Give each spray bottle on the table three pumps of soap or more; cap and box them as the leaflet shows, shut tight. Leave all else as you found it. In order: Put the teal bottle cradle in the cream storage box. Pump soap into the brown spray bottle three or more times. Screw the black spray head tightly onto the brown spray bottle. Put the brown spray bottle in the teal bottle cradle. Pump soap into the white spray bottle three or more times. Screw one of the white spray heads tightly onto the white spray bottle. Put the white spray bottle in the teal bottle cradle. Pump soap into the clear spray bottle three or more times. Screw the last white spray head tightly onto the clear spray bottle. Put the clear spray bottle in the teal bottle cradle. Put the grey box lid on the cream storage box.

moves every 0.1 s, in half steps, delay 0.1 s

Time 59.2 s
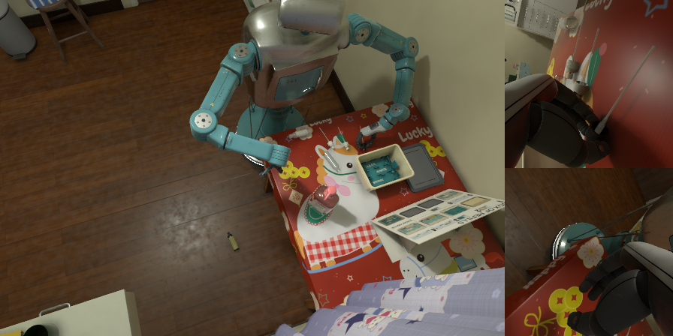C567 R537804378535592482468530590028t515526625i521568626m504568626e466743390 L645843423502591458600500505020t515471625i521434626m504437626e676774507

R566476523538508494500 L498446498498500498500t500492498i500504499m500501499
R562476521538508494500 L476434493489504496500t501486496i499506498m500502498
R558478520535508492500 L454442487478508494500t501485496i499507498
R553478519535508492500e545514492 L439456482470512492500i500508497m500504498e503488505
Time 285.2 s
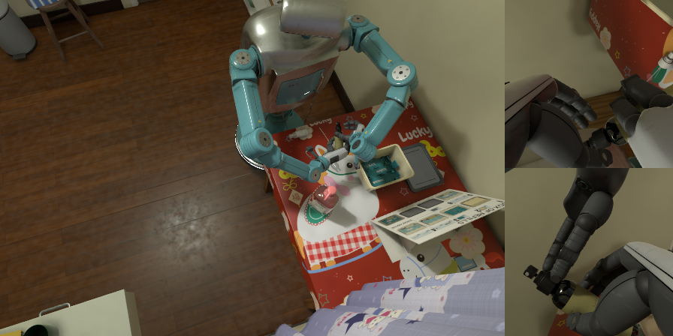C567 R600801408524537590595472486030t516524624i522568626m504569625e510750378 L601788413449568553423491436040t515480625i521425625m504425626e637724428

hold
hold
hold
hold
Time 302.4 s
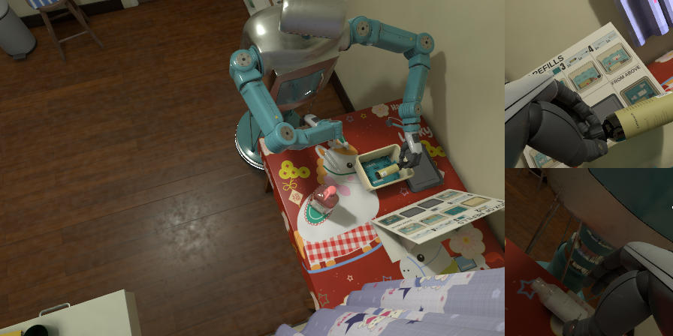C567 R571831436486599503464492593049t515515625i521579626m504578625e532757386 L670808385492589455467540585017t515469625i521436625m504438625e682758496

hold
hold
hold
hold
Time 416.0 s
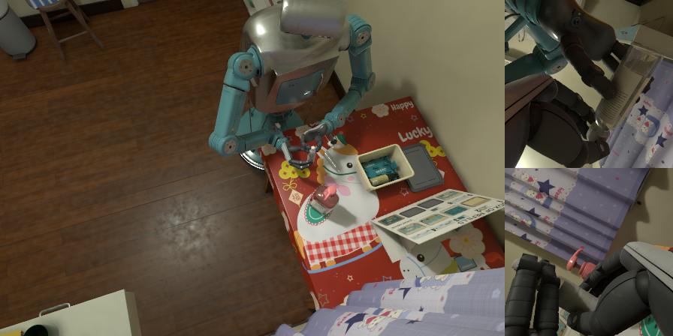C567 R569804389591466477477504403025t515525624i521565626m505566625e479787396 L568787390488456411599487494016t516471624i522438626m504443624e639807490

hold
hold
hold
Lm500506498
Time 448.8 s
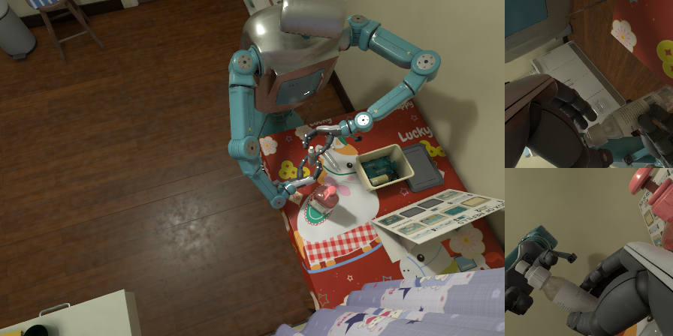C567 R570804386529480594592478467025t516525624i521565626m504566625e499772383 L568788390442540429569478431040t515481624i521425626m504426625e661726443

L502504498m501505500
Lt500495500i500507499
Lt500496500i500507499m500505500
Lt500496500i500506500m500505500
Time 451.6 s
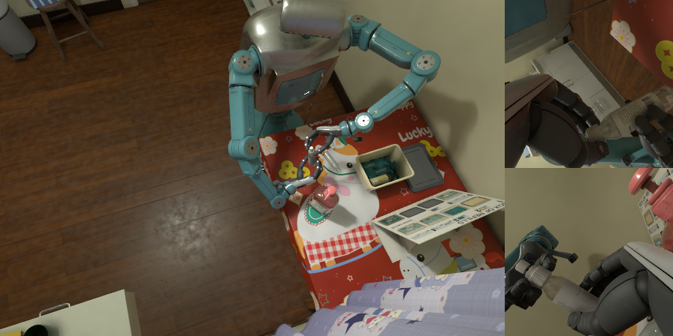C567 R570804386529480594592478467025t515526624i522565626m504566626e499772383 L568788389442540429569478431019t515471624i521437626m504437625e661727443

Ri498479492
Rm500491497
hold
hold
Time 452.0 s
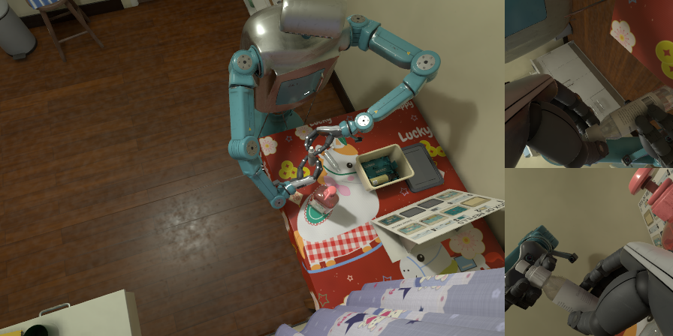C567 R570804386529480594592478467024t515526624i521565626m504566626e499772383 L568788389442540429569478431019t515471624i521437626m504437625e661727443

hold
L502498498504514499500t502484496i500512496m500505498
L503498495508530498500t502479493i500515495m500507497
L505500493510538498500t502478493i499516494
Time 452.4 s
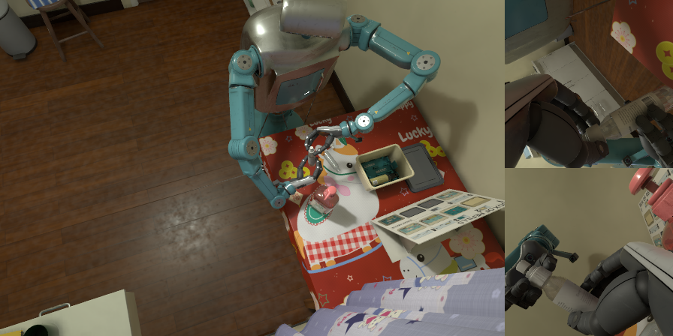C567 R570804386528480594592478467024t515526624i520565625m503566626e499772383 L568788389440541432567479428019t515471624i521437626m504438625e660726443

L505500495510538498500
L505500495510538498500t502476492i499519493m501508496
L503500493508538498500t502474490i500520492m501509496
L501500494508540498500t502473490i499521492
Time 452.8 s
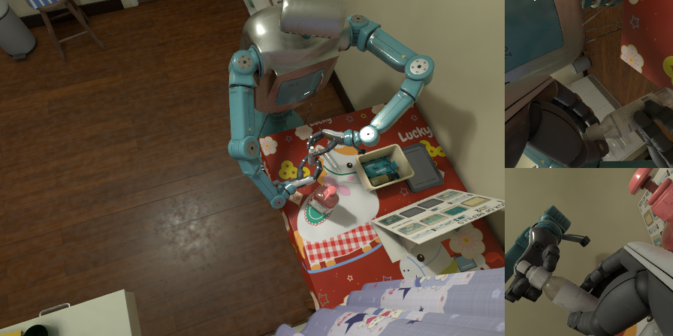C567 R570804386529480594592478467024t515525625i520564625m503565625e499772383 L569788389424546454544484412018t516470624i521437626m504438625e653726437

L503500493508536498500e456528468
L501500496506522499500t501475490i498522491
Ri500480493m501494498
hold
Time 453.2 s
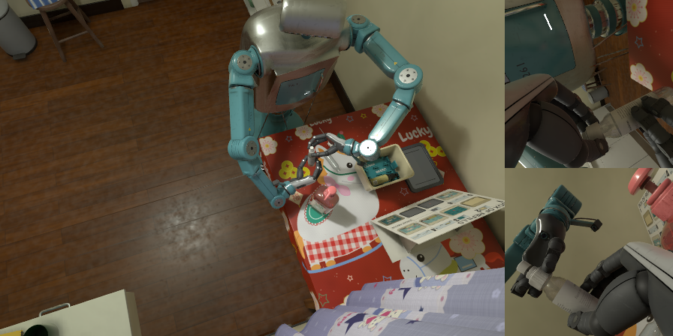C567 R570804386529480594592478467024t515525625i520564625m503564625e499772383 L569788389416548475523489403017t516469624i520436626m504437625e645731431

L500500500500502500500
Lt501476491m501511495
hold
hold
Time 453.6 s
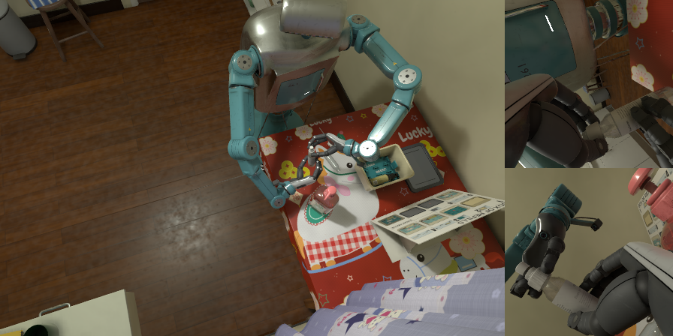C567 R570804386529480594592478467024t515525625i521564625m504565625e499772383 L569788389416548475522489403017t516468623i521436626m504437625e645731431

hold
L500500502500498500500t501477492i499521492m501510495
Rt504531489 L500500502498494500500t500480493i499519493m501509496
Lt500482494i500518493
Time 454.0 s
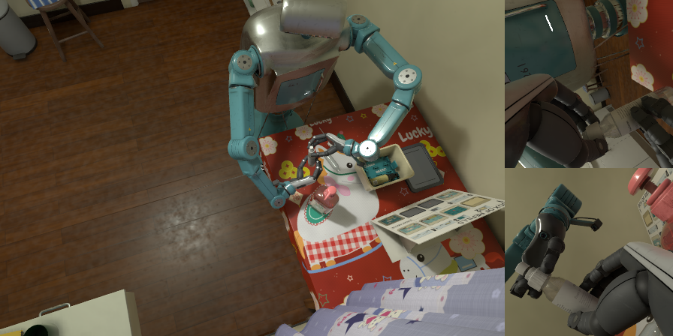C567 R570804386529480594592478467024t515525625i521564625m504565625e499772383 L568788389416548475523489403017t516468623i521436626m504437625e645731431

Lt500483495i500517494
Ri499481493 Lm501508496
Lt499484495
hold
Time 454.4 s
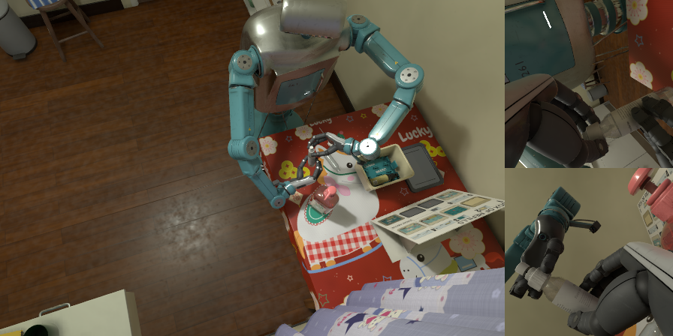C567 R570804386529480594592478467024t515525625i521564625m504565625e499772383 L568788389417548472525488404017t516469624i522436626m504437625e646730432

Lm500508497
Lt499485496
hold
hold
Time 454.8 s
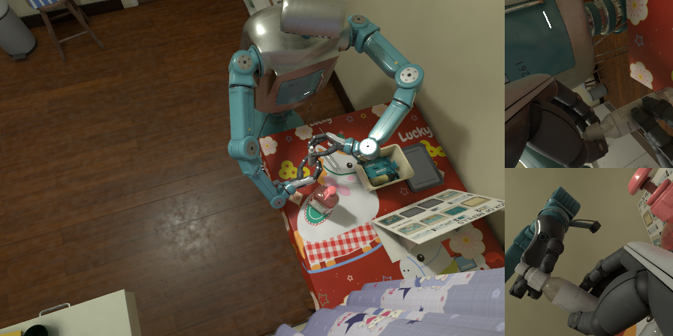C567 R570804386529480594592478467024t515525625i522564625m504565625e499772383 L568788389417548472525488404018t516469624i521436626m504437625e646730432

hold
hold
hold
hold
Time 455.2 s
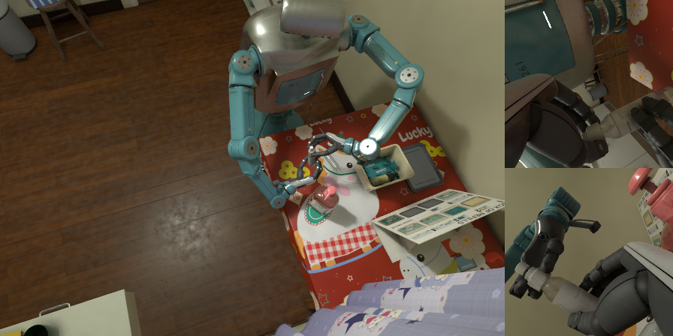C567 R570804386529480594592478467024t515525625i522564625m504565625e499772383 L568788389417548472525488404018t515469624i521436626m504437625e646730432

hold
hold
Rt502516496i499490497m500496499
Rt499500500i500499500m500499500
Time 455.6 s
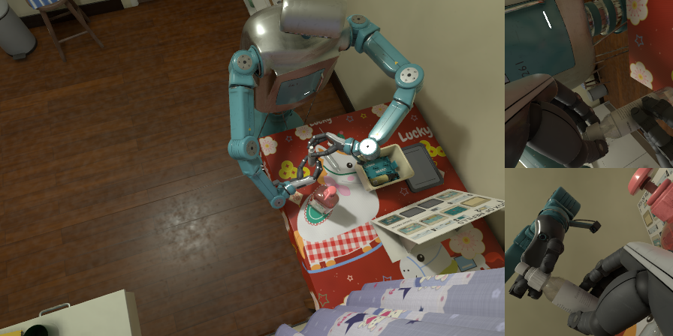C567 R570804386529480594592478467024t515525625i522564625m504565625e499772383 L568788389417548472525488404018t515469624i521436626m504437625e646730432

Rt500499500i500501500m500501500
Rt500499500i500502500m500502500
Rt500499500i500502500m500503500 L500500500t500486496i499513495m501505497
Rt500497500i500502500m500504500 Lt501487496i499511496m501504498
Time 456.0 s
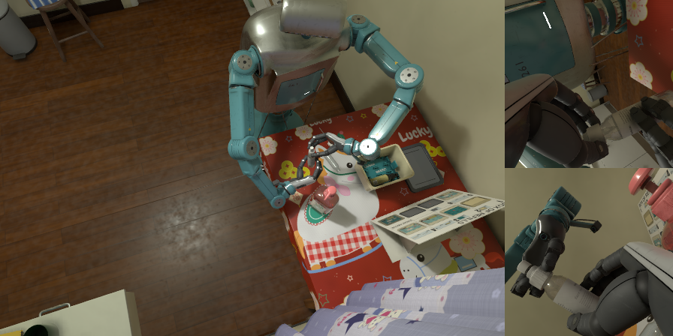C567 R570804386529480594592478467027t514524625i522566625m504566625e499772383 L569788389417548472525488404018t514471625i521438626m504439625e646731432

Rt500493500i500509500m500508500 Lt501487497i499510497
Rt501491500i500512500m500511500 Li499509497m500503499
Rt501493500i499509500
Rt501497500
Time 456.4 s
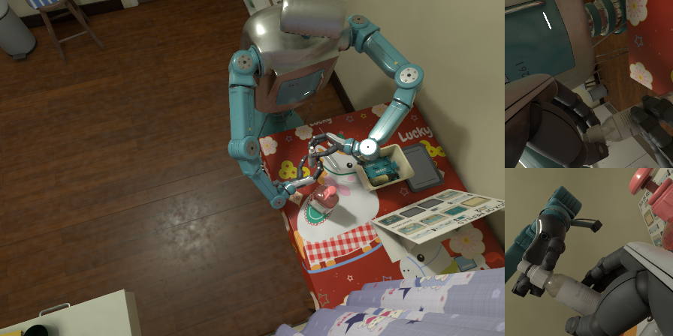C567 R570804386529480594592478467041t514518625i522574626m504573626e499772383 L569788389417548473525488404018t514472625i521439625m504439624e646731432

hold
hold
hold
Lt503486496
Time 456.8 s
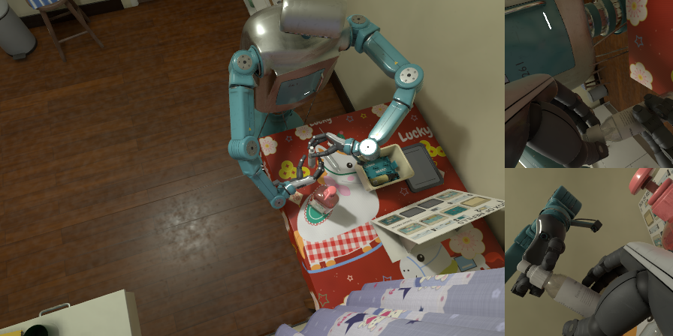C567 R570804386529480594592478467048t515515625i521578625m504579626e499772383 L569788389417548473525488404018t514472625i521439625m504439624e646731432

hold
hold
hold
hold
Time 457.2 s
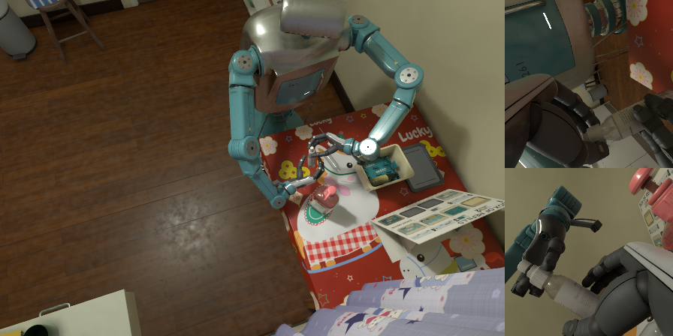C567 R570804386529480594592478467048t515515625i521578625m504579626e499772383 L569788389417548473524488404018t515472625i521438625m504439624e646731432

R499502494
R495504485
R494504483 L509498512502500498500
L524494536503498493500
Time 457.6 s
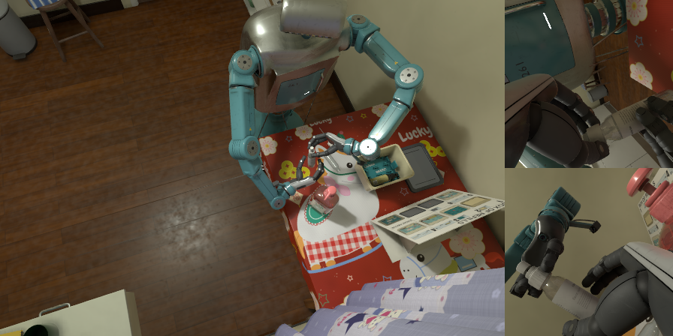C567 R570804385529480594592478467048t515515625i521578625m504579626e500773384 L569788389417548473524488404018t515472625i521438625m504439624e646731432

L543496538503496487500
L561504519507494476500
R500500498 L571512499509492467500t501485496i499511497
L576514492511492465500t502483495i499512496m501504499e504472511
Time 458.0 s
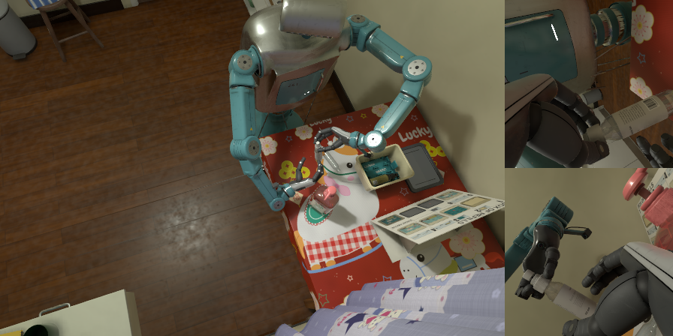C567 R569804384529480594592478467048t515515625i521578625m504579626e501773384 L577788395423557472526488404018t515472625i521438625m504439624e652725437

L576516492511492465500t502481494i499513495m501505498e506486509
L576516492510492463500t502484496i500512496m500504499e508498507
L574516490510490463500t502482495i500513496m500505498e505500503
L574518490511490465500t502481494i500513495e502502502
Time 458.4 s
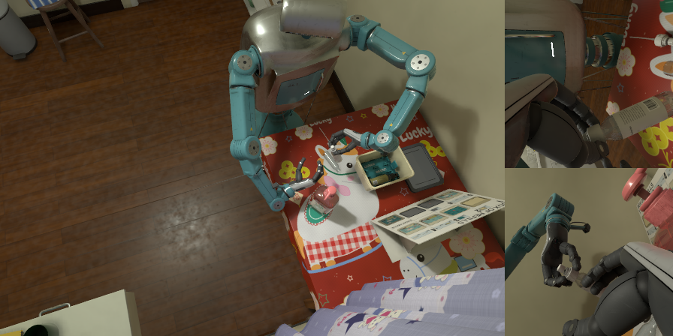C567 R569804383529480594592478467048t515515625i521578625m504579626e501773384 L594792393442576473529488405018t515471625i520438625m505438625e653721439

L574520490509492465500e502506500
L574518490509492465500i499514495e499508496
L574518490510490463500e494508493
L572520491510490463500e490508490
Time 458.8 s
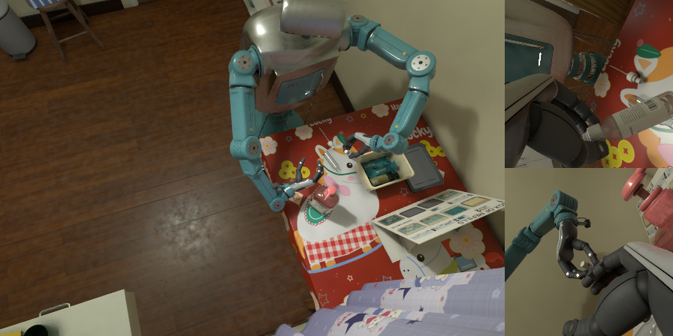C567 R569804383529480594592478467048t515515625i521578625m504579626e501773384 L611797391464590476532487406018t515471624i521438625m504439625e654722439

L572522491510490463500e492518490
L573522488509492465500e489520488
L573522488509492465500e487522486
L572524491510492463500e482524483
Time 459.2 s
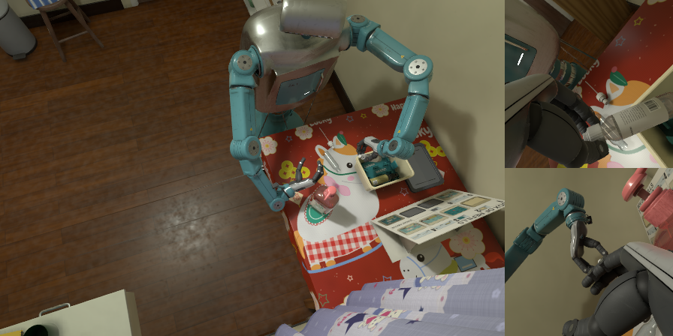C567 R569804383529480594592478467048t515515625i521578625m504579626e501773384 L627802389490598481535486408018t515471624i521438625m504439625e652726437

L572526491510490463500e480528482
R500500500 L572526491509490465500e480534482
L556518492506492472500e481528486
L526510496505498485500
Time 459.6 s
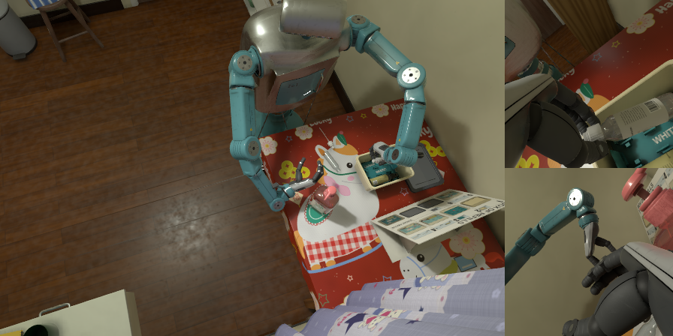C567 R569804383529480594592478467048t515515625i521578625m504579626e501773384 L644807387516598489538483409018t515471624i521438625m504439625e649732433

L506502499
L500500500t502488497i499511497m500503499
hold
hold
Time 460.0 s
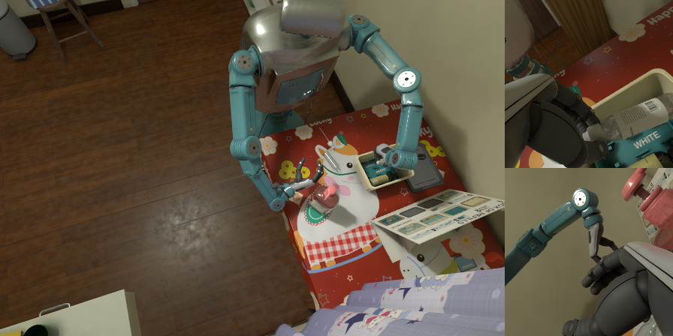C567 R569804383529480594592478467048t515515625i521578625m504579626e501773384 L647808387523597491537483409018t515471624i521438626m504439625e646734432

hold
hold
hold
hold
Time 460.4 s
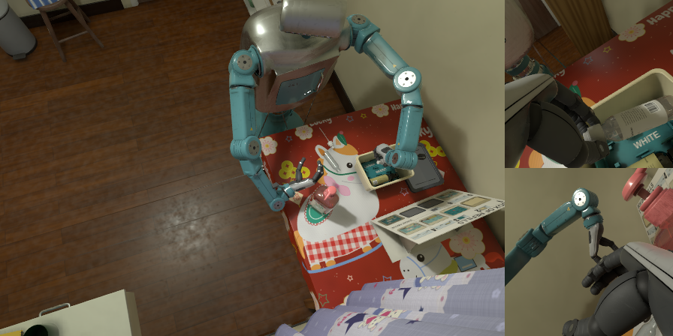C567 R569804383529480594592478467048t515515625i521578625m504579626e501773384 L647808387523597491537483409018t515471625i521438626m504439625e647734432

hold
hold
hold
hold
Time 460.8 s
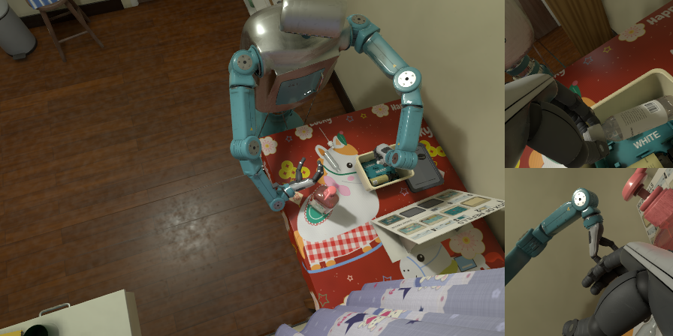C567 R569804383529480594592478467048t515515625i521578625m504579626e501773384 L647808387523597491537483409018t515471625i521438626m504439625e647734432

hold
hold
hold
hold
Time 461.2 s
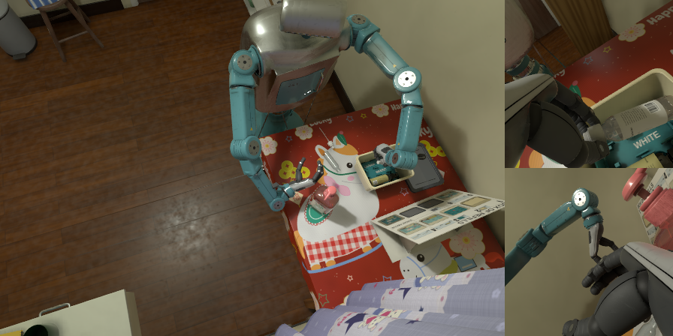C567 R569804383529480594592478467048t515515625i521578625m504579626e501773384 L647808387523597491537483409018t515471625i521438626m504439625e647734432

hold
hold
hold
hold
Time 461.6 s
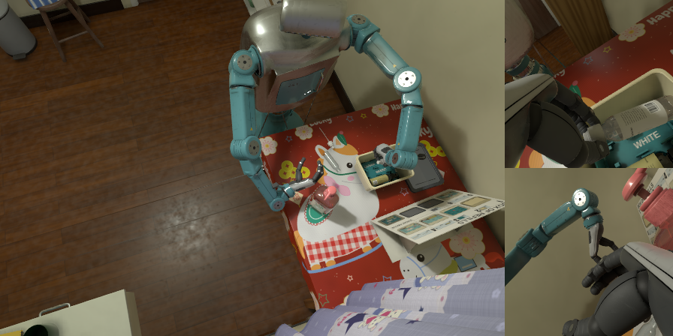C567 R569804383529480594592478467048t515515625i521578625m504579626e501773384 L647808387523597491537483409018t515471625i521438626m504439625e647734432

hold
hold
hold
hold
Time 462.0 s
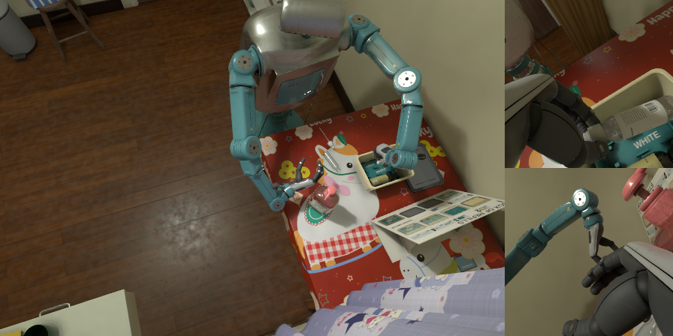C567 R569804383529480594592478467048t515515625i521578625m504579626e501773384 L647808387523597491537483409018t515471625i521438626m504439625e647734432

hold
hold
hold
L498516500488494492500
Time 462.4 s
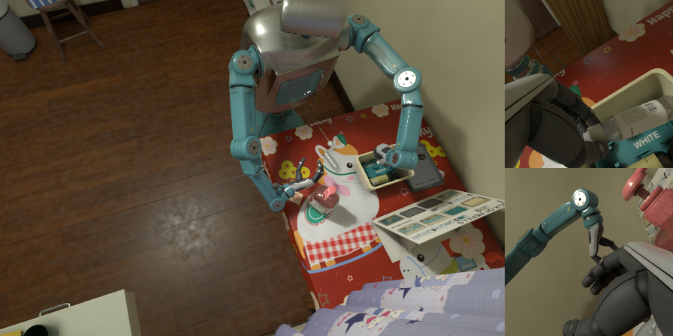C567 R569804383529480594592478467048t515515625i521578625m504579626e501773384 L647808387523597491537483409018t515471625i521438626m504439625e647734432

L496534501476488485500t501487496i499511496m501502500e536496523
L494542501471486482500t501486496e536498525
L492548502472488484500t501484495i499513495m501503499
L494556501481492490500t501486496i500511496m500503499
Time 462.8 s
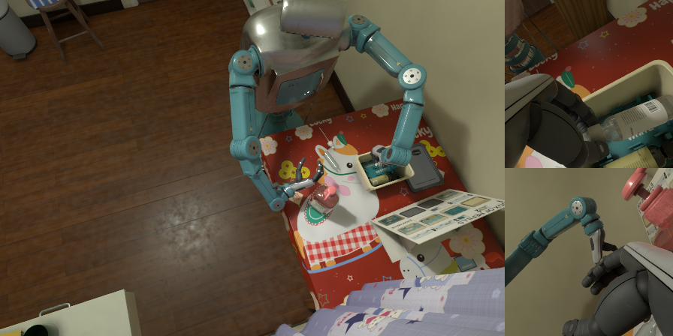C567 R569804384529480594592478467048t515515625i521578625m504579626e501773384 L647814387533592480541467415019t515471624i521438626m504438625e652733435

L498568502491496496500t502484496i500512496
L500570500t502483495m500504499e497552497
L502564502t502482494i499513495e498554500
L504550501
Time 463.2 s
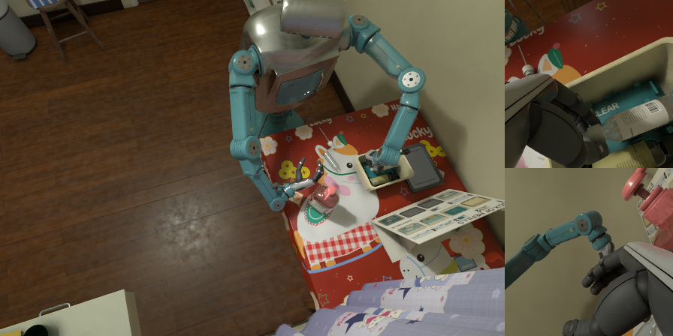C567 R569804383529480594592478467048t515515625i521578625m504579626e501773384 L647827387538589473542458420018t515471624i521438626m504438625e652740435

L504536501t503482495
L500518502t503483495
L500506502
hold
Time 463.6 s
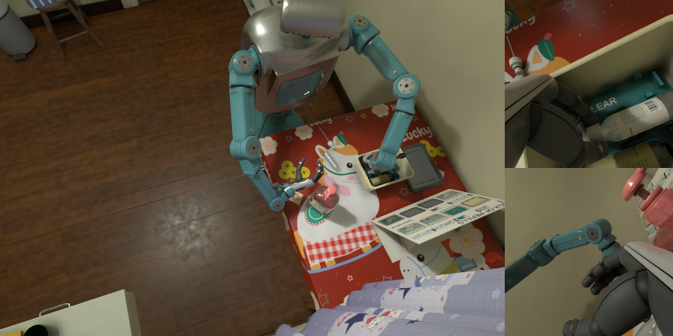C567 R569804383529480594592478467048t515515625i521578625m504579626e501773384 L647835387538589473542458420018t515471624i521438625m504438625e651746435

hold
hold
hold
hold
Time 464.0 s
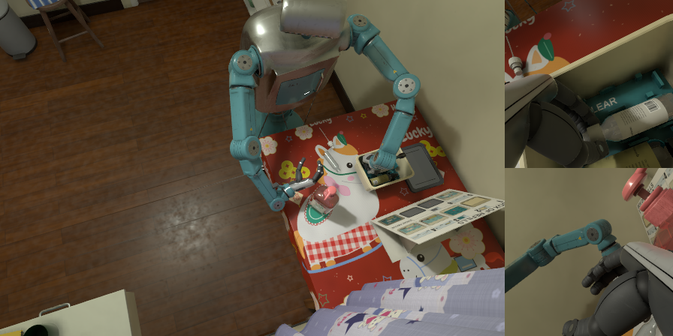C567 R569804383529480594592478467048t515515625i521578625m504579626e501773384 L647835387538589473542458420018t515471624i521438625m504438625e651746435

hold
hold
R500496502501516504500 Lt502487497i499510497
R501494504504532507500e435466483 Lt501496499i500503499m500501499
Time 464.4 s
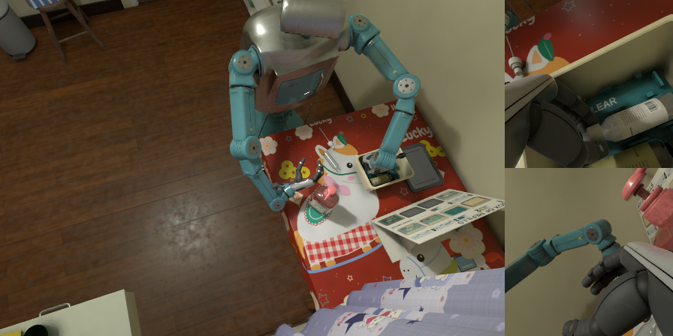C567 R569804383529480594592478467048t515515625i521578625m504579626e501773384 L647835387538589473542458420018t515471624i521438625m504438625e652746435

R501492504506538509500 Lt500501500i500499500m500499500
R503494503506538509500 L500500500t500501500i500499500m500498500
R503494503506538511500 Lt500501500i500498500m500498500
R503494503506538511500 L500498500t500502500i500498500m500497500
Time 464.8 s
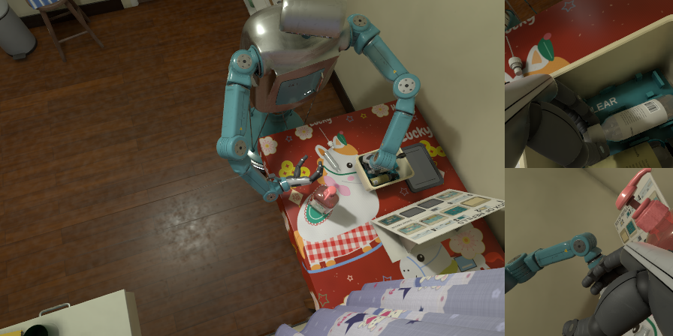C567 R571803384552479583582485445048t515515625i521578625m504579626e487767382 L647835387538589473542458420021t515473625i521436626m504437625e651746435

R503496503506538511500 L500486500t500505500i500494500m500494500
R505500505509536512500 L500474500
R505500505511536512500 L500462500t500502500
R507500505511536512500 L500452500
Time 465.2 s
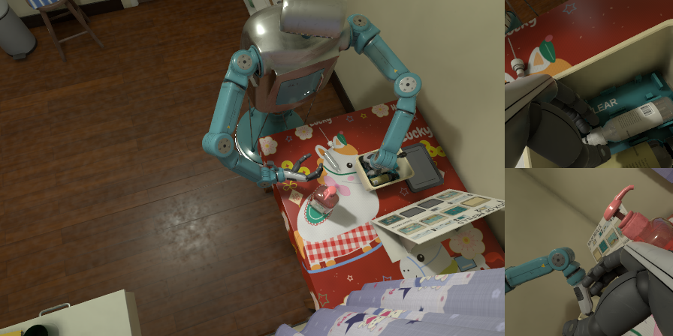C567 R573802384574481565565495424048t515515625i521578625m504579626e474766385 L647832387538589473542458420030t515477625i521431626m504432625e652744436

R509504504513536514500 L500438500t500499500
R511504504513534514500 L500428500
R511506504515534513500e478522523 L502424500
R511508504516534515500e488522519 L500428500
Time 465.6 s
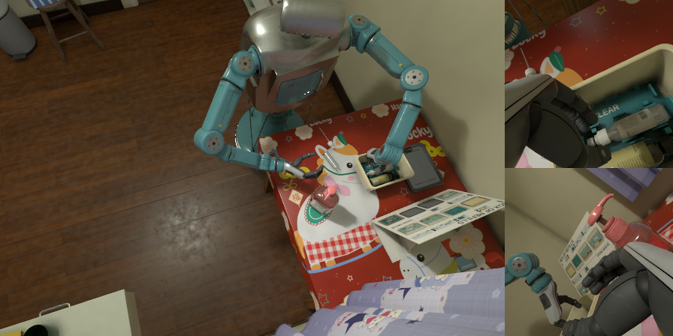C567 R575803384589483542543507410048t515515625i521578625m504579626e466770390 L647820387538588473542457420032t515477625i521430626m504430625e655736437

R511510506516532517500e495520513 L500454500
R513512505518532517500e506518507
R515512505518532517500
R515514505518530519500
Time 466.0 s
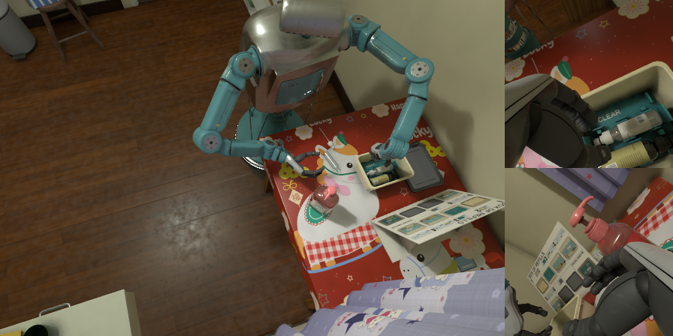C567 R578805384598490518520522405048t515515625i521578625m504579626e465774393 L647810387538589473542458420031t515477625i521430626m504430625e656731439

R518516506519528521500
R517518504521528522500
R518518506521526522500
R518520508521526522500
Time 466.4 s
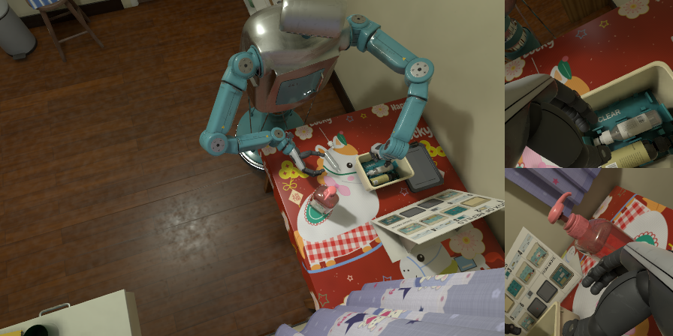C567 R582809384600503496495537407048t515515625i521578625m504579626e471777392 L647810387538589473542458420031t515477625i521430626m504430625e656731439

R520520508522524524500e569500477
R522520509522522526500e581484468
R522520509520520528500e589474468
R521522512520520528500e591470474
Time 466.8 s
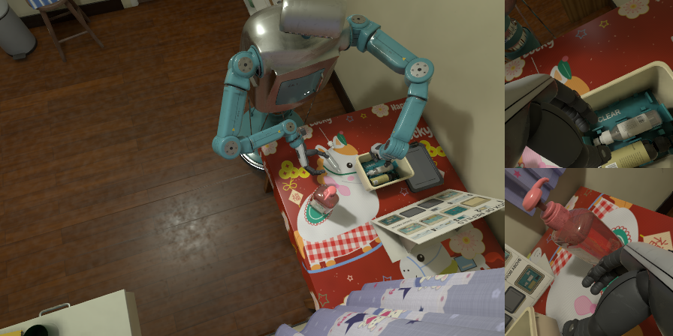C567 R586813385596522481473548417048t515515625i521578625m504579626e485778388 L647810387538589473542458420031t515476625i521430626m504430625e656731439

R521522514521518530500e591466478
R523522513519516533500e593462484
R524522515519514533500e592460490
R522522518517514533500e588460500
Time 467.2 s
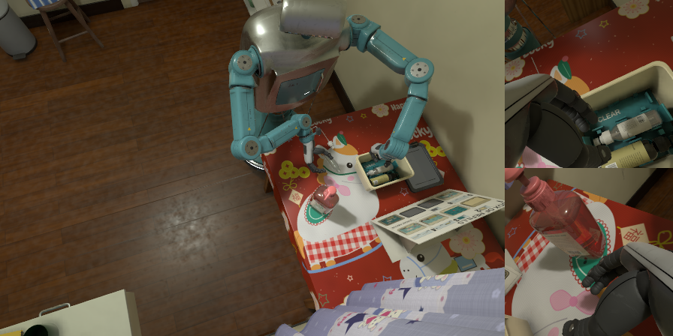C567 R590819388586545474452551429048t515515625i521578625m504579626e504771383 L647810387538589473542458420031t515476625i521430626m504430625e656731439

R523522520516512535500e580476509
R523522522516510537500
R524522526514510538500e573496523
R522522528512508538500e574494529
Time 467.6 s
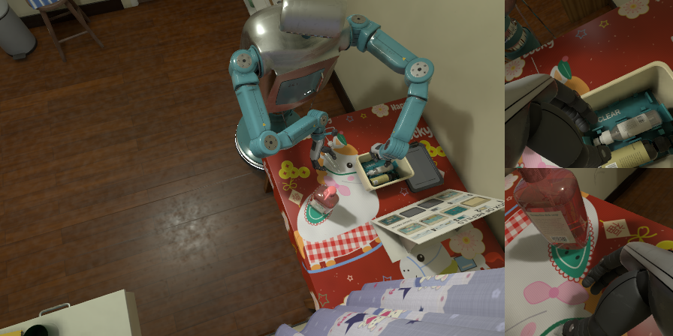C567 R594825392569567474434544440048t515515625i521578625m504579626e521766385 L647810387538589473542458420031t515476625i521430626m504430625e656731439

R522520528510506537500e569504536
R523520530508504537500e561522546
R521520532506504540500e563524554
R521518530506502538500e567504553
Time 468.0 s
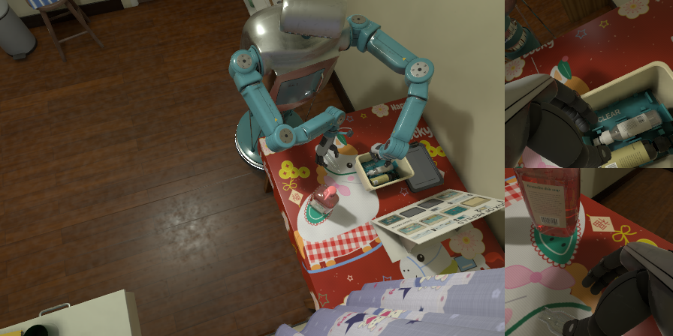C567 R598830398547585477421529446048t515515625i521578625m504579626e535767392 L647810387538589473542458420031t515476625i521430626m504430625e656731439

R514512519503502522500e546492533
R504504507502500508500
hold
hold
